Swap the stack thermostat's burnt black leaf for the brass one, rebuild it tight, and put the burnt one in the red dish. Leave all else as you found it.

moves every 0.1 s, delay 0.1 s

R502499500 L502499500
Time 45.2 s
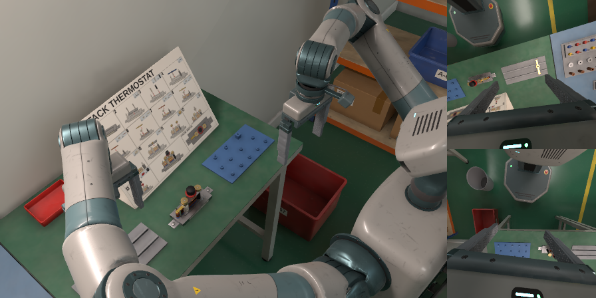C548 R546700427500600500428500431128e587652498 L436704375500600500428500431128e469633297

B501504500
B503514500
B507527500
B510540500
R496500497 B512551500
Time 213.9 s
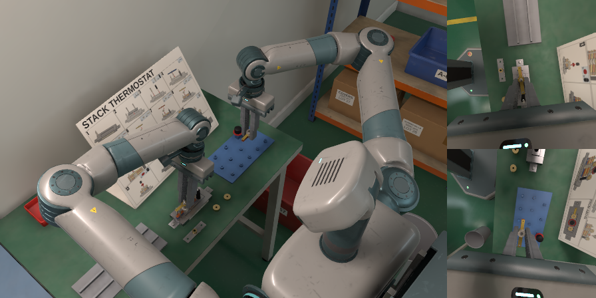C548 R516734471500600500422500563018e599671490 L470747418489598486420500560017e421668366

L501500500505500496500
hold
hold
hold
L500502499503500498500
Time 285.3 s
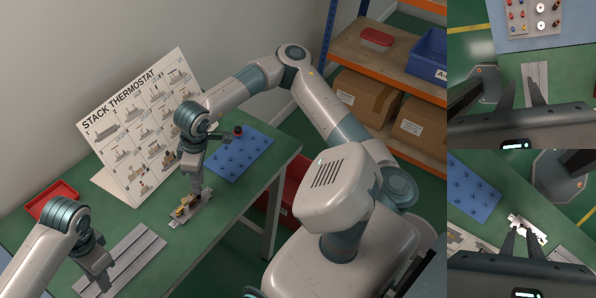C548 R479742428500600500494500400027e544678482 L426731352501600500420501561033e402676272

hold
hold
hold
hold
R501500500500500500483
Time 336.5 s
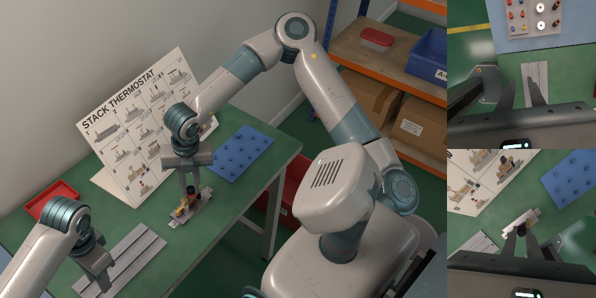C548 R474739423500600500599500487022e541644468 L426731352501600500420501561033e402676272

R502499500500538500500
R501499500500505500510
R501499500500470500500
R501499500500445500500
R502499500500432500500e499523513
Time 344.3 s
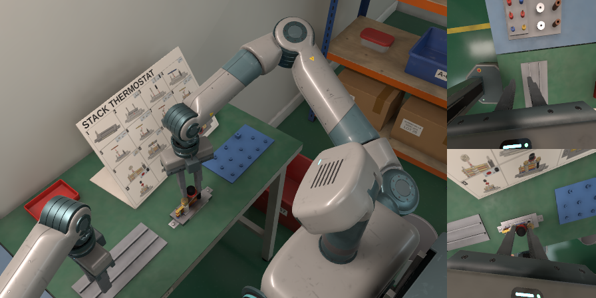C548 R474739423500600500584500555032e541651471 L426731352501600500420501561033e402677272

R502499500499428501500
R502499500499427500500e498519507
R501499500500427500500
R501500500500428501500
R501500500500428501500
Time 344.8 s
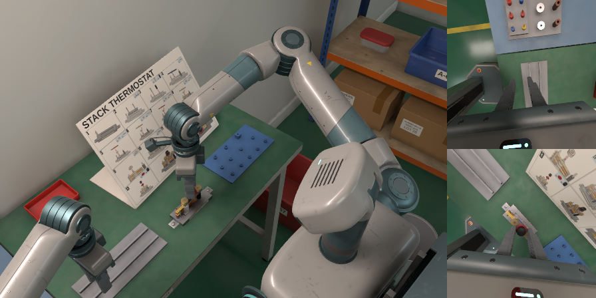C548 R474739423500600500478500598032e540662475 L426731352501600500420501561033e402676272

R501500500500428500500e497518505
R501499500500428500500
R501499500500429500500
R502499499500430500500e498514503
R502499500500431500500
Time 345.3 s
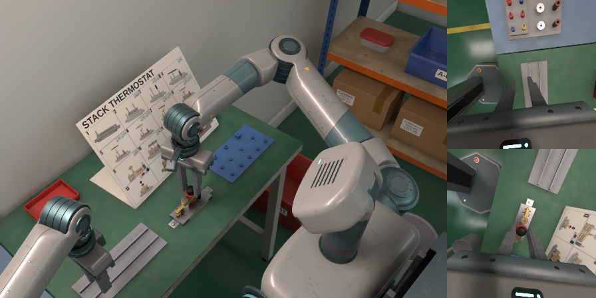C548 R474739423500600500403500526032e539669477 L426731352501600500420501561033e402676272

R501499500500431500500
R501500500500431500500
R501500500499431500500e498513502
R502500500500431500500
R501499500500432501500
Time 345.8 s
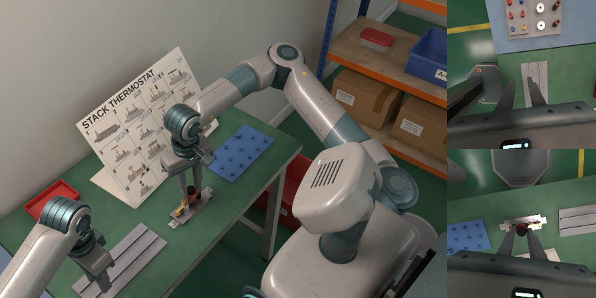C548 R474739423500600500430500429032e538675478 L426731352501600500420501561033e402676272

R501499500500432501500
R501499500500431500500
R502499500500431500500e498511501
R502499500500431500500
R501499500500446500500
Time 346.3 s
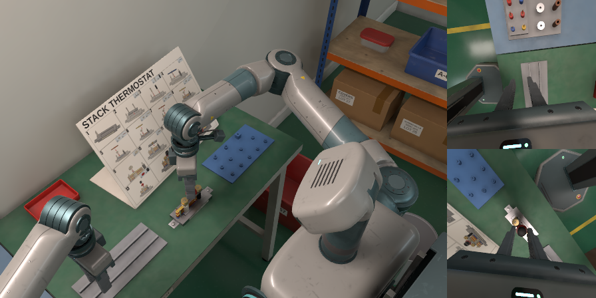C548 R474739423500600500516500401032e537680479 L426731352501600500420501561033e402676272

R501499500500468500500
hold
hold
hold
R502499500500500501480
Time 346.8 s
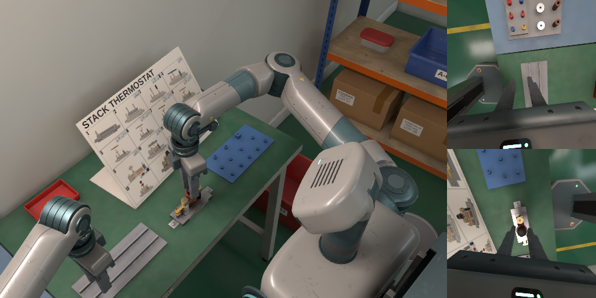C548 R474739423500600500552500415032e537682479 L426731352501600500420501561033e402676272

hold
hold
hold
R501500500500501500500
R501500500500515500500
R501499500500537499500
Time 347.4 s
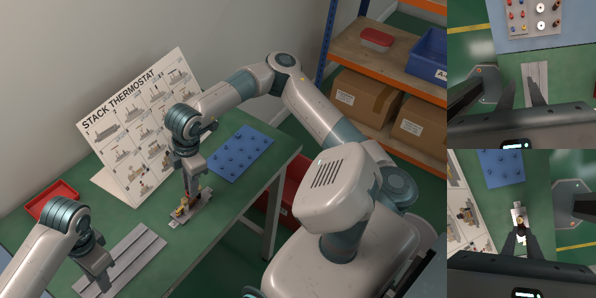C548 R474739423500600500551500414023e537682479 L426731352501600500420501561033e402676272

R501499500500556500500e501490499
R501500500500566500500
R502500500500568500500
R502500500500569500500
R501499500500569500500e501488498
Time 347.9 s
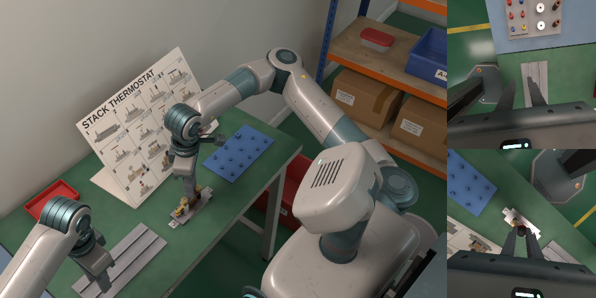C548 R474739423500600500478500403023e538678479 L426731352501600500420501561033e402676272

R501499500500569499500
R501499500500569499500
R502499500500569500500
R502499501500569500500e503486498
R502499501500569500500
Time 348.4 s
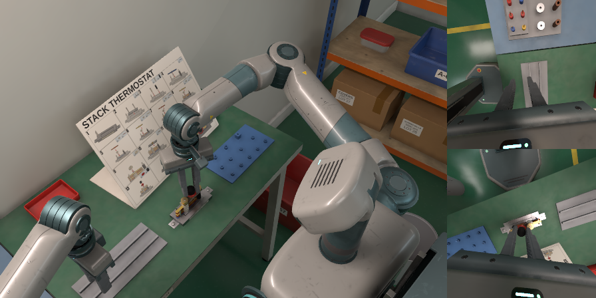C548 R474739422500600500402500481023e539672478 L426731352501600500420501561033e402676272

R502500501500569500500
R502500500501570500500
R502500500500571499500e500484495
R502499500500573499500
R501499500500573500500
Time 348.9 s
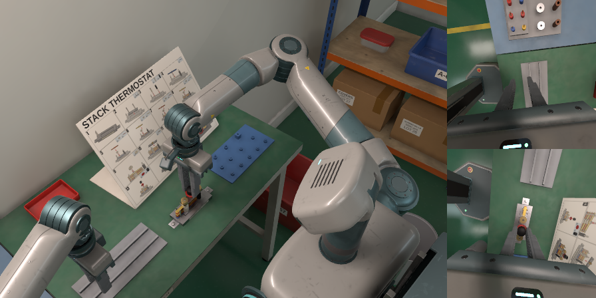C548 R474739423500600500435500576023e540664476 L426731352501600500420501561033e402676272

R501499500500573500500
R501499500500574500500e501483494
R501499500500574500500
R501499500501574500500
R501499501501573500500
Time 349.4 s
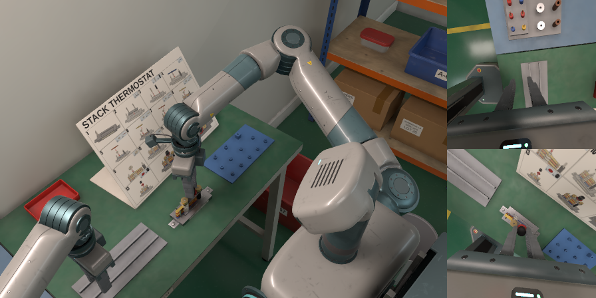C548 R474739422500600499539501592024e540657474 L426731352501600500420501561033e402676272

R501499501501573500500e500479490
R502499501500573500500
R502499500500574500500
R502499500500574500500
R502499500500570499500e498477485
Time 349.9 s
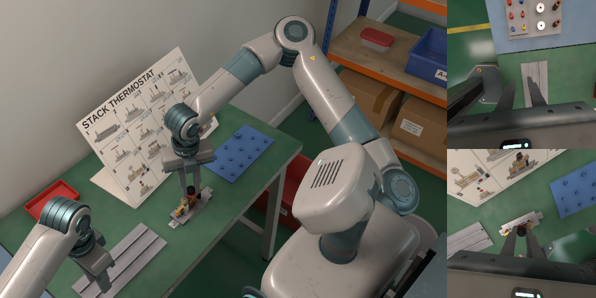C548 R474739423499600500600501508024e541648470 L426731352501600500420501561033e402676272

R502499500500549499500
hold
R501499500500509500500
hold
hold
